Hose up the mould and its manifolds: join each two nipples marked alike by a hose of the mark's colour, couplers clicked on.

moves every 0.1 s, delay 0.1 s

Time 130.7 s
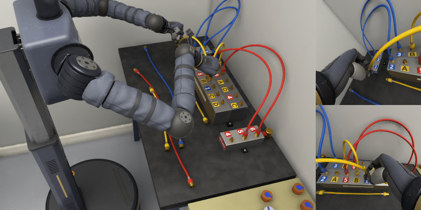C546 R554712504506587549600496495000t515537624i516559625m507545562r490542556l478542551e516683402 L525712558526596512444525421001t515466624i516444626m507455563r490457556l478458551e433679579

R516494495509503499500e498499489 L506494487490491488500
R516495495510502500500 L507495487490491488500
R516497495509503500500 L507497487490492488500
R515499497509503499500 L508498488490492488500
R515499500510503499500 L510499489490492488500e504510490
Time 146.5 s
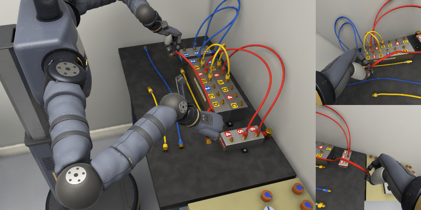C546 R540690401507595529600494493000t515536625i516557626m506545563r490543556l478541551e460644326 L518695510513597480418500443000t515464624i516443626m507455563r490457556l478458551e456658580

R498501515516508503500 L530500467486495493500e518511481
R498502517515508503500 L531499467486494493500e519510478
R498503518515509502500 L533498467486493493500e519513475
R500505520515510502500 L535498469487492493500e519514472
R504507523514510503500 L537497471488491493500e519511471
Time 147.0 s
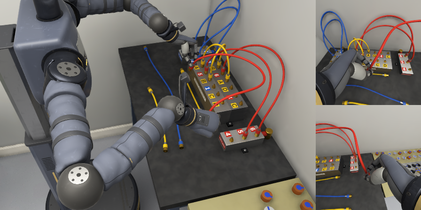C546 R539690411510583555597504476000t515536625i516557626m506545563r490543556l478541551e460645326 L537694491529586458425493434000t515464624i516443626m507455563r490457556l478458551e467665568

R513513524512509503500 L542498478490490493500e517508472
R522520524510506501500 L546501488491491494500e514507474
R529527521508500500500 L545507501494493494500e508507483
R535532517505495498500 L542513512497496495500e503506491
R537534514503493497500 L538518518499498495500e500507495
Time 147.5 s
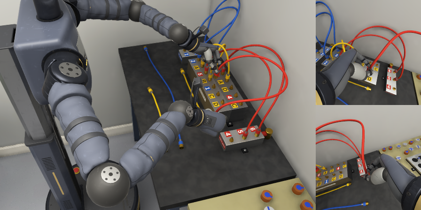C546 R550701424512571569594513470000t515536625i516557626m506545563r490543556l478541551e473652332 L561695484545575451435490425000t515464624i516443626m507455563r490457556l478458551e475670554

R536534513502493496500 L535522518500499495500e500508494
R535535513501494495500 L533529514500499495500e501511490
R534536513500496494500 L532534510501500494500e501513486
R528535512500498494500 L526536506501500494500e501515483
R520533510500499494500 L519535504501500495500e500516483
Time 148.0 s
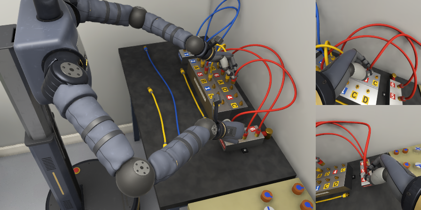C546 R569721432510568573598506481000t515536625i516557626m506545563r490543556l478541551e486665344 L581710491552570451435495424000t515464624i516443626m507455563r490457556l478458551e476675548

R511527506500500495500 L511529502501500495500e499514487
R504520503500500496500 L504521500501500496500
R501510501 L500511500
hold
hold
